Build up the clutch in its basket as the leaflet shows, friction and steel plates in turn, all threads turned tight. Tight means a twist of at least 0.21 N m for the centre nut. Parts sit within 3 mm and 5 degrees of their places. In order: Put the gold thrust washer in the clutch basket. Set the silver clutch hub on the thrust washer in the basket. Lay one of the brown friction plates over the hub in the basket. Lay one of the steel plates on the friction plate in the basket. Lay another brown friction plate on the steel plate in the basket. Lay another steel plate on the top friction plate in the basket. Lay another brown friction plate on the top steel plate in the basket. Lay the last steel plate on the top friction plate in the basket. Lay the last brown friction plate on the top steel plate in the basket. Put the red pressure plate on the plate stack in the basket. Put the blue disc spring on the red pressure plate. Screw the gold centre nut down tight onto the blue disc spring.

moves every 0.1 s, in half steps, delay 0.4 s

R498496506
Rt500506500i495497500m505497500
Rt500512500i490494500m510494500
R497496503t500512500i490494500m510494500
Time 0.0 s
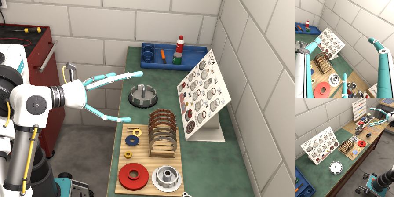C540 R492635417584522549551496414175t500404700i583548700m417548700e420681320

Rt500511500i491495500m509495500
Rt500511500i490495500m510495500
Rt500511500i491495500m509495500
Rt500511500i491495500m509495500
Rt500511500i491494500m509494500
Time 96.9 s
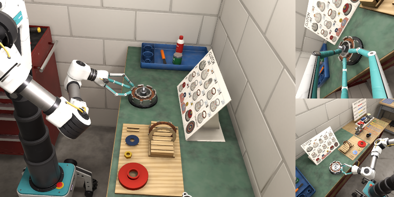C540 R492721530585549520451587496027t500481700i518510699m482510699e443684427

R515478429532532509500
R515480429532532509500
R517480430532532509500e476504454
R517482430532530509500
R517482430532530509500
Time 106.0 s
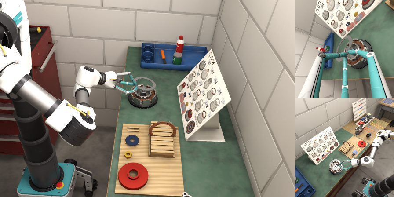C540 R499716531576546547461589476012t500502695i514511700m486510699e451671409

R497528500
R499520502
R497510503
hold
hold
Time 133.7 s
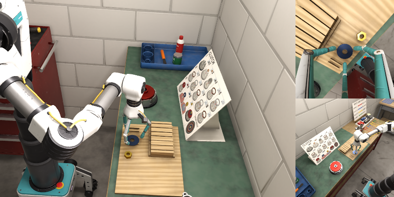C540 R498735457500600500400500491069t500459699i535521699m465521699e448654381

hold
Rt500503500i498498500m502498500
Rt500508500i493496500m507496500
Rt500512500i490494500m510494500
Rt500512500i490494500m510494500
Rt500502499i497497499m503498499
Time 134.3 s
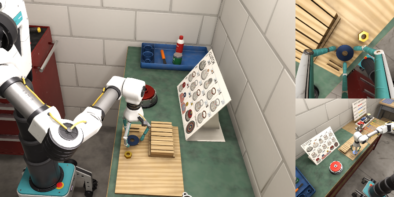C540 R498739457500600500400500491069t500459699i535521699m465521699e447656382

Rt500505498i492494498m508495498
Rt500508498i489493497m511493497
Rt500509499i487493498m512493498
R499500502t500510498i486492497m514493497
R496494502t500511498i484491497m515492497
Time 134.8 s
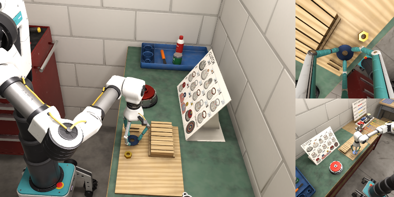C540 R498738458500600500400500491050t500470699i528516699m472516699e447656382

R497488503t500513497i483490496m517491496
R499476510500498500500t500514497i482490495m518490495
R501464524500496500500t500515496i480489494m519489494
R504458551500490500500i479488494m520488494
R508454577500486500500
R513454603500480500500
R514456617500478500500
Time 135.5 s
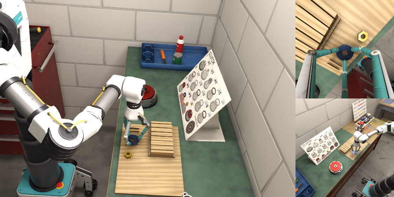C540 R498737458500600500400500491049t500470699i528516700m473515699e448655382

R515458625500476500500
R514462627500478500500
R515464628500478500500
R515466628500478497500
R515468628500476497500
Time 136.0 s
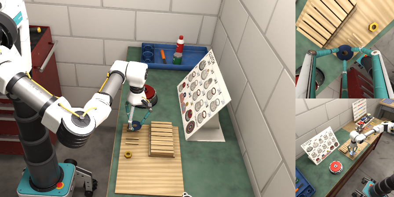C540 R501727475500600500402500479049t500471699i528516700m473515699e456653395

R515470628501476498500
R515472628501476498500
R515476628501478498500
R515482622501480498500
R512490612500480500500
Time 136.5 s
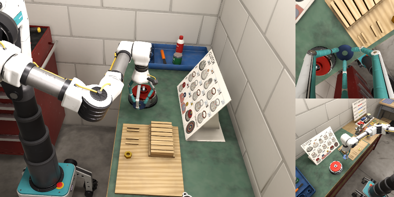C540 R505720502500600500407500462049t500471699i528516700m473515699e466649420

R509500589500484500500
R505506562500488497500
R503508534
hold
hold
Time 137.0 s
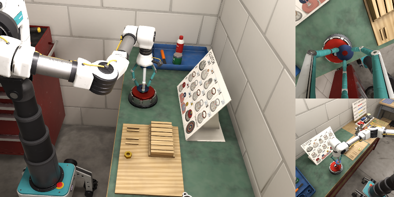C540 R508716527500600500414500449049t500471699i528516700m473515699e468644447

hold
hold
hold
hold
R496498499
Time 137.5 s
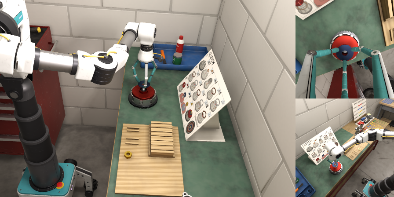C540 R510717538501600500418500443049t500471699i528516700m473515699e466642457

hold
hold
hold
R498506499499498502500
R500516500
R499526502
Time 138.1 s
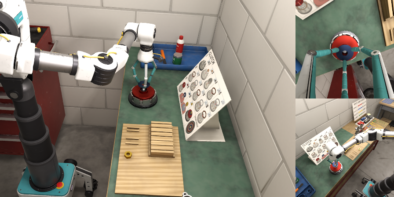C540 R510717538501600500418500443049t500471699i528516700m473515699e466643456

R499530502499500502500
R496530502
R497526500500500500500
R497516500
hold
hold
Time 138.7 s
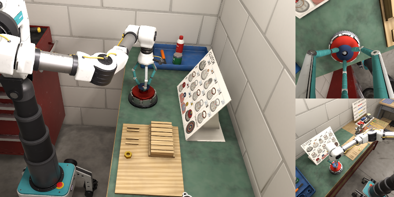C540 R510721538499600499418499442049t500471699i528516700m473515699e465644458

hold
R497498503m520489494
Rt500509498i486492496m514492496
Rt500497500i499499499m501500499
Rt500489501i507504500m492505500
Rt500488501i509505500m491506500
Rt500489501
Rt500497500i503502500
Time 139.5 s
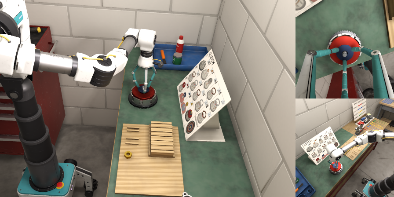C540 R510725538499600499418499442049t500471699i528516700m473516699e465646458

R497496500
R498486499t500502500
R498474493
R495470475e513486466
R489474451500498500500
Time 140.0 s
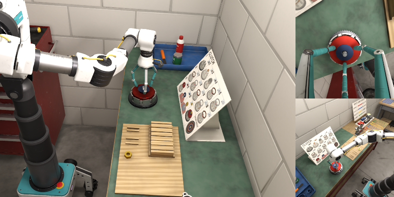C540 R510725538499600499418499442071t500457700i536521699m464521699e465646458

R485480419500496500500
R482486394
R480492378500496500500
R478496371499496502500
R477498369499496502500
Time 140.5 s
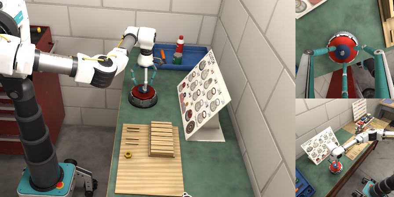C540 R509721534500600499419499442070t500459700i536521699m464521699e467644452

R477500369499496502500
R478502371499494502500
R479504373
R479506373500496500500
R478508371500496500500
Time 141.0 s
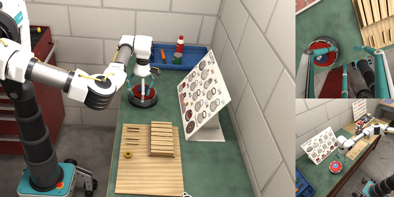C540 R505719508500600500420500439070t500459700i536521699m464521699e467647424

R478510371500494500500
R478510371
R479512373499496502500e441482396
R479516375499496502500
R478520380499496502500
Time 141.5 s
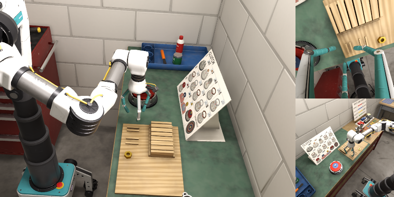C540 R501721479500600500423500437070t500459700i536521699m464521699e460647396

R481522390500496500500
R484524413
R489522438500498500500
R493516468
hold
